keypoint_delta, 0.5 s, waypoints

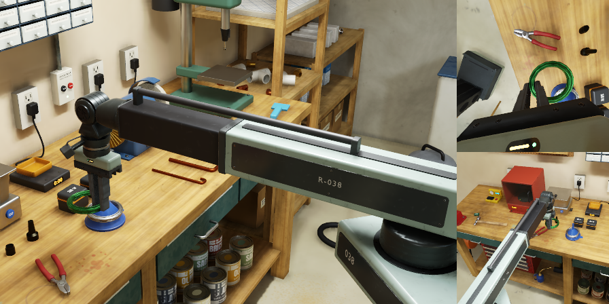R -299 776 1300, 0 100 0, -86 0 50, 14. Camera 938, 1 43 90, 100 -2 0

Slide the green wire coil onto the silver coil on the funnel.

R498510651505497489532501480
